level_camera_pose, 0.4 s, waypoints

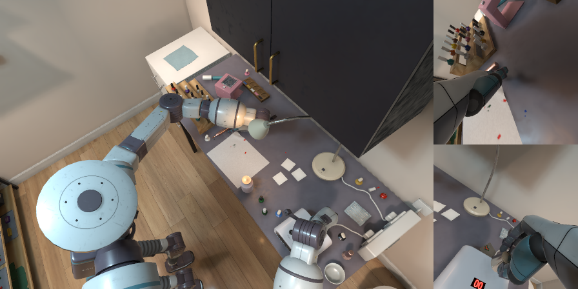R 233 1151 279, -2 100 0, 84 1 54, 24, tips 22 36 153, 34 80 155, 9 80 154. L -33 1326 790, -7 93 -35, 70 -21 -68, 36, tips 72 -128 92, 37 -178 119, 6 -190 126. Base. Camera 1339, -13 85 51, 99 16 0
R558788320498600500584501554024t500500500i500500500m500500500 L492831448493593465570479432036t500500500i500500500m500500500 B500500500

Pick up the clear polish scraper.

R558788320499600500584501554008t502507499i499496499m500497499 L485832443494593464569478431032i500502502m500501500
